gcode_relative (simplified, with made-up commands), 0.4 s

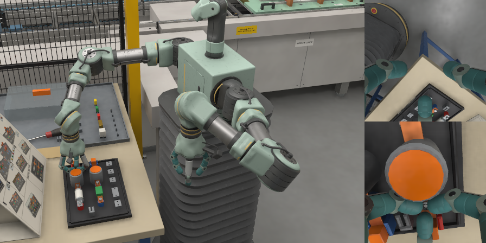R 547 -90 905, -1 0 -100, 64 -76 -1, 8, tips 0 -12 132, 11 5 133, -11 6 131. L 300 371 1159, 0 0 -100, 50 87 0, 47, tips 0 32 146, 27 -16 146, -27 -16 147. Base. Camera 777 1276 2027, -37 -75 -56, -90 43 3

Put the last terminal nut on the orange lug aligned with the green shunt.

T1 G91 G1 X-34.5 Y-51.7 Z27.6 A0.2 B-0.4 C1.1 S16.3
T1 M100 (thumb) 0.0 -4.9 1.0
T1 M100 (index) 4.0 3.0 0.0
T1 M100 (middle) -2.7 1.9 0.9
T2 G91 G1 X0.0 Y0.0 Z0.0 A0.0 B0.0 C0.0 S47.1
